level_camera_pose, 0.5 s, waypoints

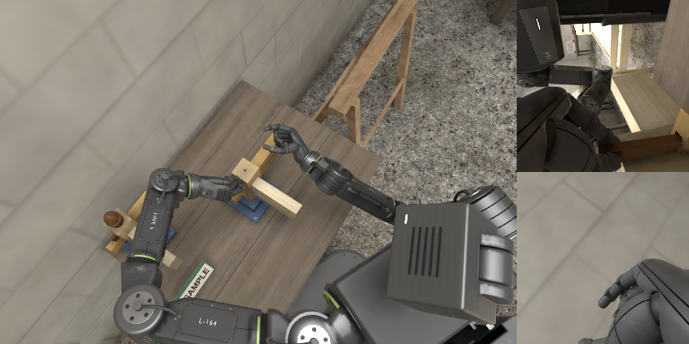R -24 849 426, -98 -17 2, 3 -5 100, 23, tips 13 15 105, 13 64 105, 6 37 62, -8 33 55, -18 33 50. L -113 901 320, 47 64 61, -83 8 55, 4, tips 12 -28 104, 20 -43 106, 5 -45 106, -9 -36 47, -18 -35 43. Base. Camera 1147, -5 93 36, 100 6 0
R494712356402483502503495600023t500500500i500500500m500500500r500500500l500500500 L472725330547564561417508555004t500500500i500500500m500500500r500500500l500500500 B500500500

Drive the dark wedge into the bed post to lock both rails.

L472725330547564561417508555000t506477491i498508496m499508495r500501500
